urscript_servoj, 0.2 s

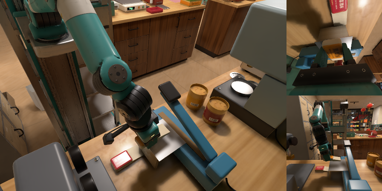R joints -3 62 74 -20 41 -73, 791 10 133, 0 26 -96, -100 0 0, 43. Torso joints 876. Camera 1020 -190 588, -59 45 -67, 57 82 5
servoj([-0.0609, 1.0779, 1.2988, -0.3539, 0.7138, -1.2705])
rq_move(139)
set_torso([0.876])

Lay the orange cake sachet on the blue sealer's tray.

servoj([-0.0796, 1.0863, 1.2920, -0.3513, 0.7081, -1.2530])
rq_move(149)
